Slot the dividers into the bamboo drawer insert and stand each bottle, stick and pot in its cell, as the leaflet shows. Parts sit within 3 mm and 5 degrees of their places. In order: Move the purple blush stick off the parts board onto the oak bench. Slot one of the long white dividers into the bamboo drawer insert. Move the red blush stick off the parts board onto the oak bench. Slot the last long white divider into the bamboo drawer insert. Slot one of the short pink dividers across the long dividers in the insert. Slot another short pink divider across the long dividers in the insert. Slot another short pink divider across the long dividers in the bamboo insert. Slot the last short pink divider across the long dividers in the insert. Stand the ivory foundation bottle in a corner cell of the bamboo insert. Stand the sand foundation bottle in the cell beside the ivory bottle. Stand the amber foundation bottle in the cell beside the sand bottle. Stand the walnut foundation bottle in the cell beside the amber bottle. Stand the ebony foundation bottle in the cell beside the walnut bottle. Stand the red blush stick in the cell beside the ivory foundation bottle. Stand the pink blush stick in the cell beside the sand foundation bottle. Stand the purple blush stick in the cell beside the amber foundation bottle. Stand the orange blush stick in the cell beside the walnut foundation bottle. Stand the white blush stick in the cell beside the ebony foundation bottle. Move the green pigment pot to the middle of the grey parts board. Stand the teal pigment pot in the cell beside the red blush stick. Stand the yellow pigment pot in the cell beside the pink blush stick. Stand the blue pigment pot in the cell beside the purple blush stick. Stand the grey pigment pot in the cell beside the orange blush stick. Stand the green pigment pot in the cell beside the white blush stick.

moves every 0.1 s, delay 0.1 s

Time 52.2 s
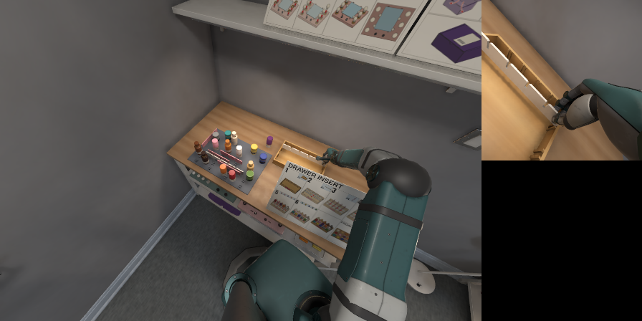C558 R615694371501600501542499591000t515539625i525554625m507552625e580578287 E553558

R501505500
hold
hold
hold
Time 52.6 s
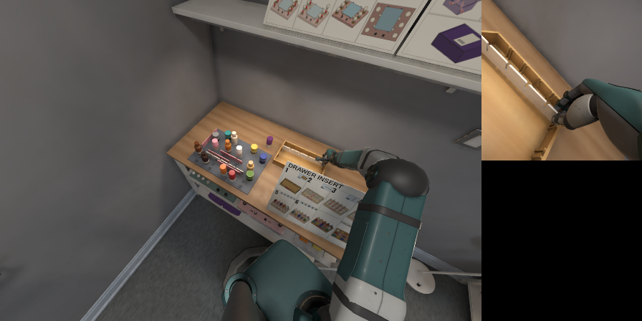C558 R615696371501600501542499591000t515539625i525554625m507552625e581580287 E553558

hold
R499508498501502502500
R498515497501504503500
R498517497501504503500
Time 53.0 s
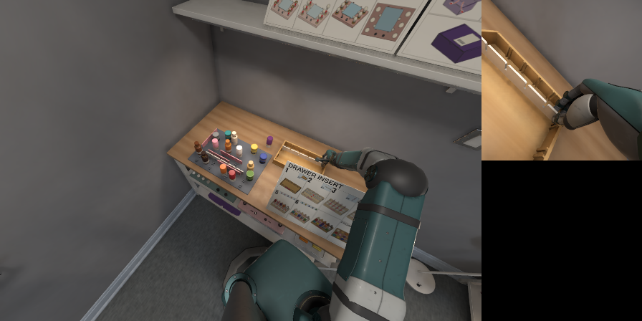C558 R615698371499600502544499590000t515539625i525554625m507552625e581580288 E553558

R498514497500503502500
R499508498
hold
hold
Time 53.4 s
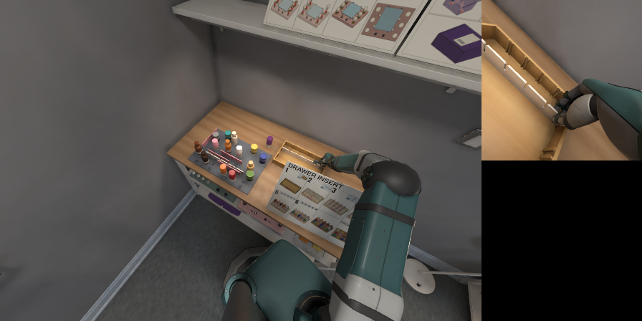C558 R615703370497600502547500588000t515539625i525554625m507552625e582584289 E553558

hold
R499501500t500508497i498496498m499495497
Rt500501500i500499500m500499500
Rt500498500i500502500m500502500
Rt500496500i501505500m500505500
Rt500493499i501509500m500510500
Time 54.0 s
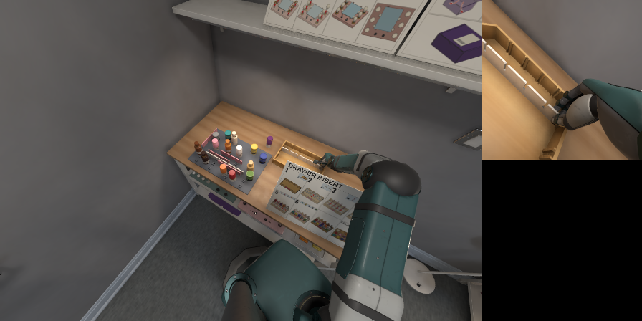C558 R615703370497600502547500588002t515537625i525555625m507553625e582584289 E553558

Ri500507500
Rt500497500i499503500m500505500
Rm500501500
Rt500501500i499499500
hold
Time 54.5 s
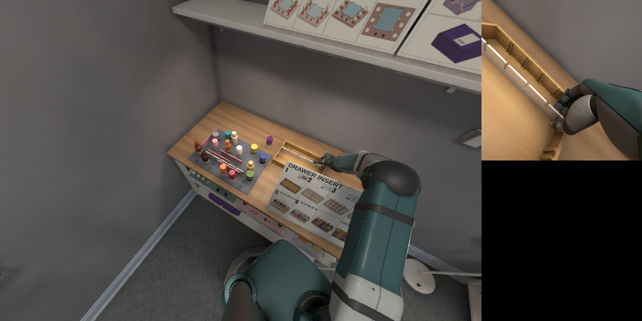C558 R614703370497600502547500588015t515531625i524562625m507562625e582584289 E553558

R500494500
R500483500
R500477500
R500479499500500500500
